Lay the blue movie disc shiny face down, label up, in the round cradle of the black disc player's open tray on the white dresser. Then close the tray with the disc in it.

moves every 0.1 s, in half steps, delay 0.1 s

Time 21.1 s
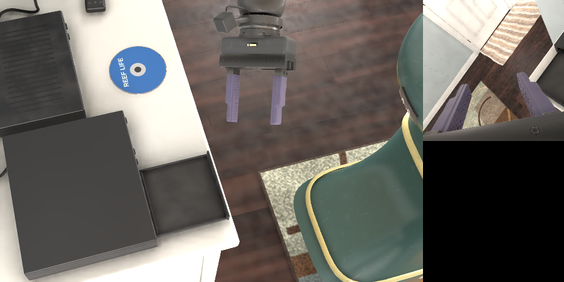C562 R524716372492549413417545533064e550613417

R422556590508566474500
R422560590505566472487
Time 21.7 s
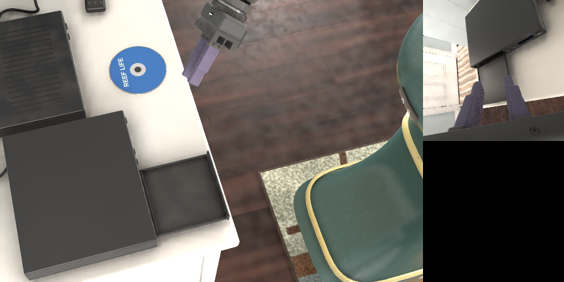C562 R499735403452562438482562576028e545623427

R432568587486574471500e481540511
R435570582483572472500
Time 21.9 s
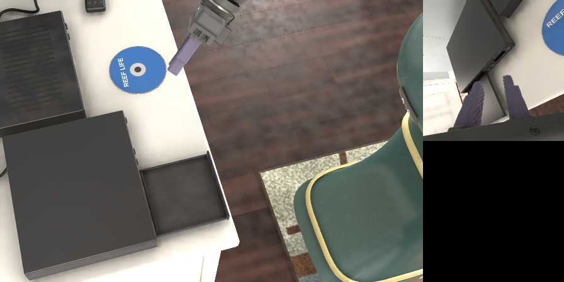C562 R492742413443565449510567574028e542629430

R441568573481570475500
R448562566480566479500
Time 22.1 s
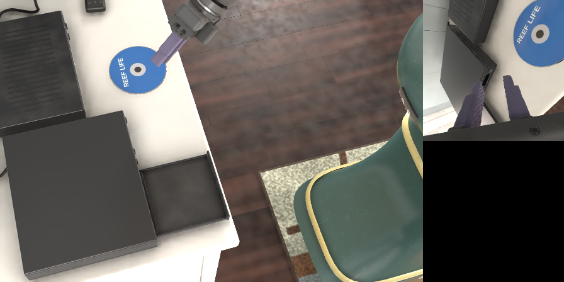C562 R485750422438568460537569562028e540635431

R459554554481556482500
R468546544483548486500
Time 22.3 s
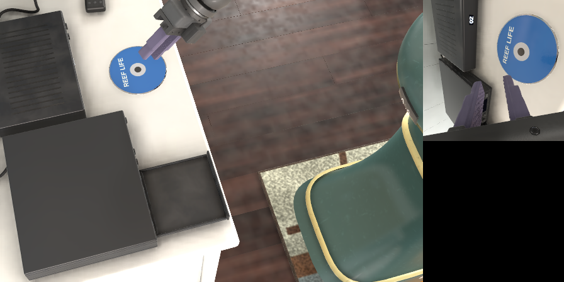C562 R480756429435570470555570545028e538641434

R474536531487538491500
R482528524490528493500
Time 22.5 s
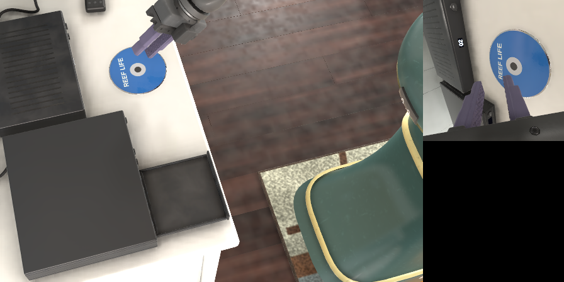C562 R477760432434571475563570534028e537645436

R490518515493516496500
hold
